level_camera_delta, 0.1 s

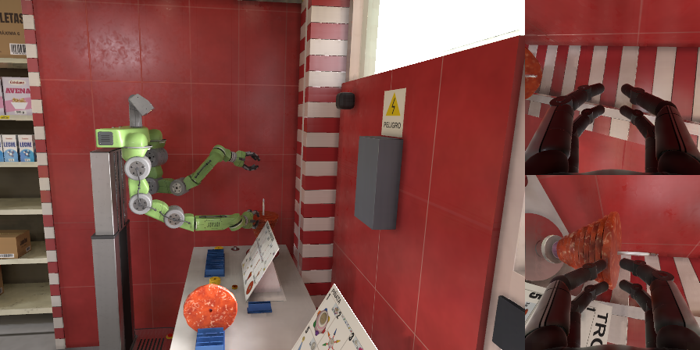R -36 595 1907, 39 20 90, 7 -98 19, 17, tips 18 -15 145, 18 18 147, -18 17 147, -18 -14 144. L -37 275 1989, 81 26 52, 22 -97 14, 23, tips 19 19 146, 18 -20 147, -18 -20 147, -18 20 147. Base. Camera 864, 0 17 98, 100 -1 0

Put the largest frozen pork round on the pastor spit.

R495492489500500500505t500496502i500502500m500502500r500496502 L499500500500500500501t500500501i500500500m500499500r500500500 B500500500
